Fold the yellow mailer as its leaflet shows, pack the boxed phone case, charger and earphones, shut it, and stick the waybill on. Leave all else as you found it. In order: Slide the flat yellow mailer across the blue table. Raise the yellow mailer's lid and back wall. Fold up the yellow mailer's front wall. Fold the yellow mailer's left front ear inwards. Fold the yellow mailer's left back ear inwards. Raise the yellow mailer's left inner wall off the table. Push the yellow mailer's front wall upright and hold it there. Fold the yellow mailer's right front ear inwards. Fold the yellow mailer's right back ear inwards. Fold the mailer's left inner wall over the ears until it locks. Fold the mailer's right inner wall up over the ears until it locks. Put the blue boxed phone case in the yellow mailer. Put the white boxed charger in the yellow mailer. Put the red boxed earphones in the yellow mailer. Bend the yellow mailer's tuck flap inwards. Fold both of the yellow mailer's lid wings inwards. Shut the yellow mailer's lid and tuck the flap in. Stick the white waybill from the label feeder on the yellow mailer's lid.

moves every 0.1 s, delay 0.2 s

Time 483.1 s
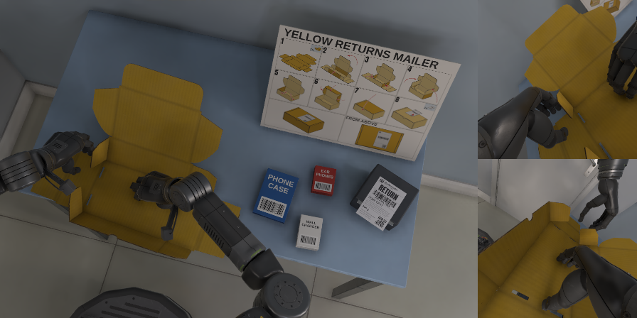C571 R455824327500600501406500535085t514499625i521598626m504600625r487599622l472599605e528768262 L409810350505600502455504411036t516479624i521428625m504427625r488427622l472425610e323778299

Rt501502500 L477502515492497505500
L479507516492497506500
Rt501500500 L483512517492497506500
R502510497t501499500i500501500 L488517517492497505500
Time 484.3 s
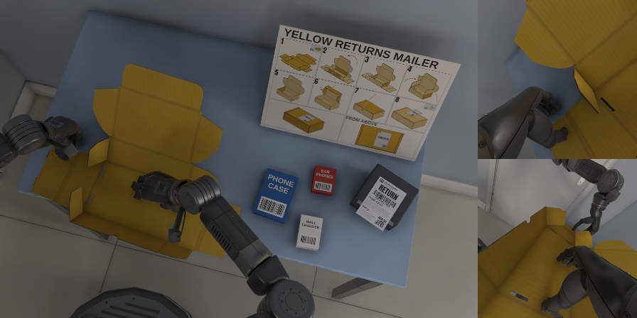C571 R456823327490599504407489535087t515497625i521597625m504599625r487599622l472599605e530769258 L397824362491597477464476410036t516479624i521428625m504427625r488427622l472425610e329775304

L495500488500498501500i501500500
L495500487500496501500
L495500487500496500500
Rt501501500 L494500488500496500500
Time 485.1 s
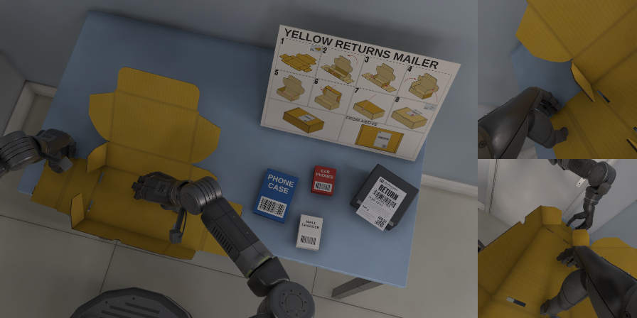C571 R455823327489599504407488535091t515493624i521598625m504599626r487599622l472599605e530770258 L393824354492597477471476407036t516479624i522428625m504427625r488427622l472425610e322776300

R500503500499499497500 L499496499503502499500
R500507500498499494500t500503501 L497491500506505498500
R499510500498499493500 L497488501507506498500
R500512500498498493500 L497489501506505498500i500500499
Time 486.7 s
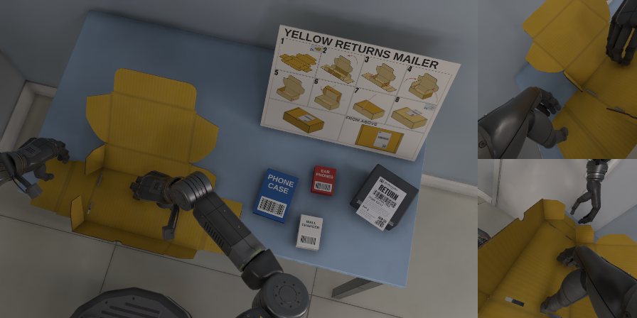C571 R455824328499600501406498533089t515495625i521598625m504599625r487599622l472599605e528768262 L391816346506600497446500416036t516479624i521427625m504427625r488427622l472425610e307771289

Rt497504499 L487496486506515490500
R502510499 L486498488506515490500
L485500489506514490500
L486501491506512491500
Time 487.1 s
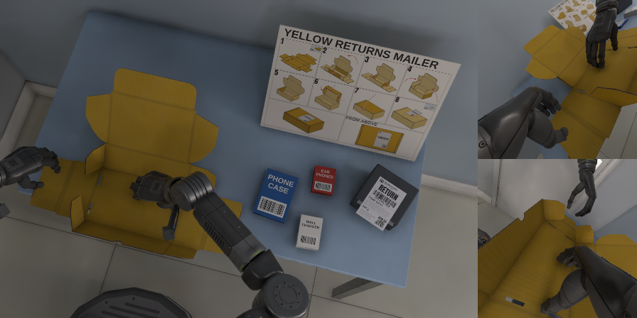C571 R455824328499600502406498533089t515495624i521598625m504599625r487599622l472599605e528768262 L387813340520598504431517430036t516479624i521427625m504427625r488427622l472425610e295763279

Rt499503501m499497502 L487502493506511493500
L487503495505510494500
Rt500502501 L488504495505511493500
Rm499497501 L488506495505511492500
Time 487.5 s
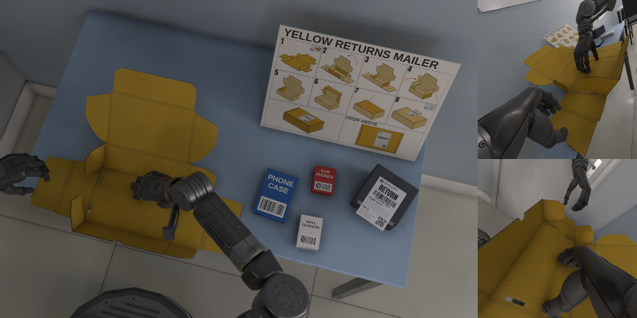C571 R455824328499600502406498533088t513496624i521598625m504599625r487599622l472599605e528768262 L381813336533594508422532446036t516479624i521427625m504427625r488427622l472425610e289754273

L489508494506512492500
Rt501502501 L489511494507514491500
L490513494508515490500
L493516495508515490500e512538490
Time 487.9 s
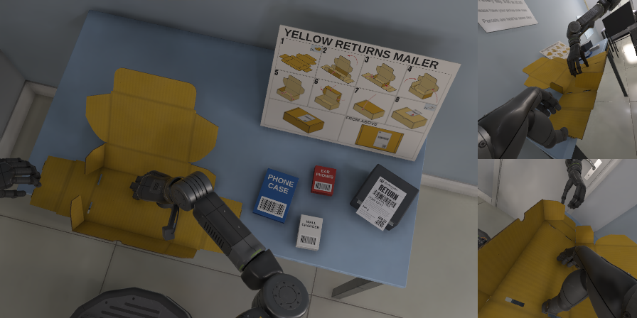C571 R455824328499600502406498533088t513496624i521598625m504599625r487599622l472599605e528768262 L376816333544589509419544461036t516479624i521427625m504427625r488427622l472425610e287757267

Rt502502500m500498501 L496518496507514491500e517541495
L499520497507514491500e520537501
L506514497505510494500
Rt502501501 L514507497502505498500
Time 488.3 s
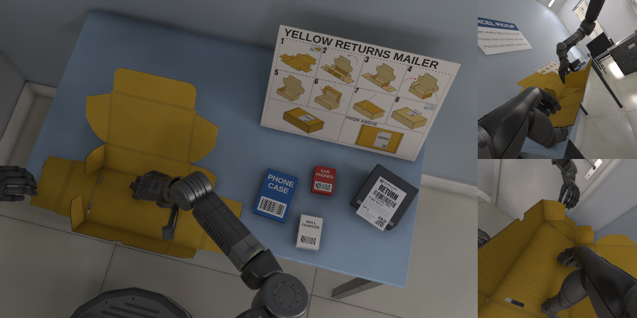C571 R455824328499600502406498533088t513496625i521598625m504598625r487599622l472599605e528768262 L372822331559580507421559484036t516479624i521427625m504427625r488427622l472425610e292772263

Rt502501501 L518504496
L519502496
Rt503501500 L513492497499502502500
L508476499499505503500
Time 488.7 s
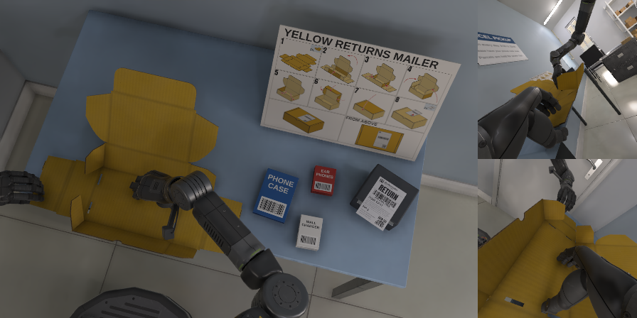C571 R455824328499600502406498533088t514496624i521598625m504599625r487599622l472599605e527768262 L376826329564577505424564495036t516479624i521427625m504427625r488427622l472425610e297779264

L508463499500509504500
L513458498500512505500
Rt503501500 L519457497500513505500t499499500e500484523
L525459494500514505500t499499501e505489525
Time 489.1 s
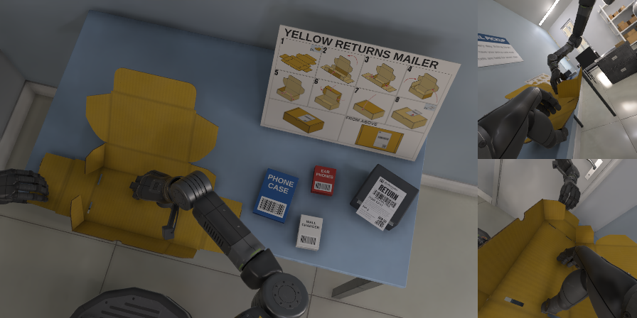C571 R455824328499600502406498533088t514496624i521598625m504599625r487599622l472599605e527768262 L381818328561579500421561500037t516479624i521427625m504427625r488427622l472425610e296776267

L531463492501512505500e510495525
L538467491501509504500e515500524
R503510497t503501501 L544474490501505504500t500497500e517503524
L548479489501502504500e520505524
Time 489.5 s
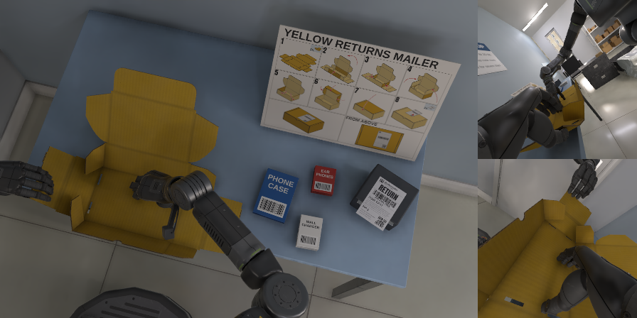C571 R455824328499600502406498533088t514495624i521598625m504599625r487599622l472599605e528768262 L390801325554584490418555516039t515481625i521427625m504427625r488427622l472425610e298771278

Rt504500501 L550489488501500504500t500497499e523508524
L551498489501500504500t500497499e527509524
L547508489501500504500
L541514491501500504500
